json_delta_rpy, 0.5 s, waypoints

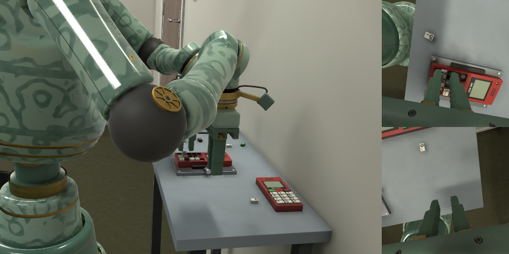R 358 -208 879, 1 -1 -100, 1 -100 1, 20. L 345 30 830, 0 6 -100, 100 1 0, 15. Base. Camera 160 -924 1196, 19 93 -31, 98 -18 6

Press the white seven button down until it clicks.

{"right": {"position": {"x": -0.1, "y": 0.0, "z": 0.0}}, "left": {"position": {"x": 10.1, "y": -0.8, "z": -16.2}, "rotation": {"roll": -3.0, "pitch": -0.1, "yaw": 0.5}}}
